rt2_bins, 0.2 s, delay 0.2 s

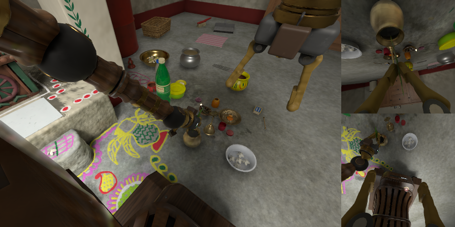R 427 50 369, 0 0 -100, 0 -100 0, 100. L 534 213 65, 73 -6 -68, 9 100 0, 0. Camera 144 49 548, 53 42 -74, 61 -79 -1

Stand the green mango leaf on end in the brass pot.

0 128 128 128 128 128 128 0 125 128 117 128 128 128 255
